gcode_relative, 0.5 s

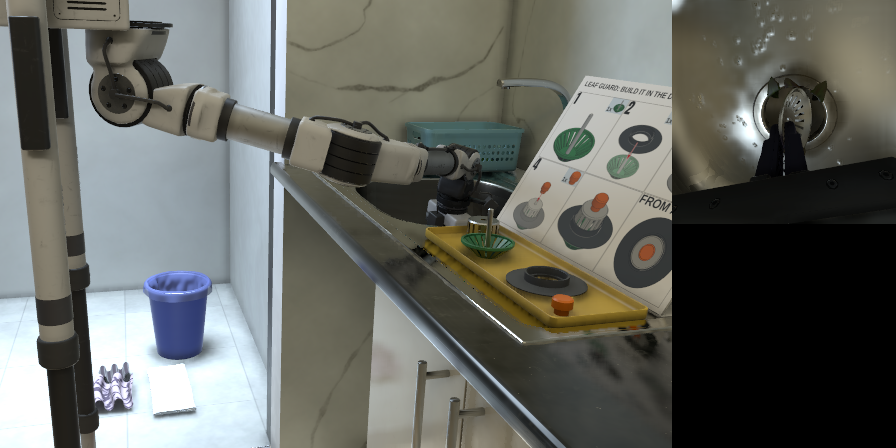R 862 113 715, -2 16 -99, 15 -98 -16, 4. Base. Camera 241 -1186 1196, 27 92 -28, 96 -27 4

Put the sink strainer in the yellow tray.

G91 G1 X-7.6 Y-9.7 Z89.1 A-13.3 B-5.8 C2.6 S0.5
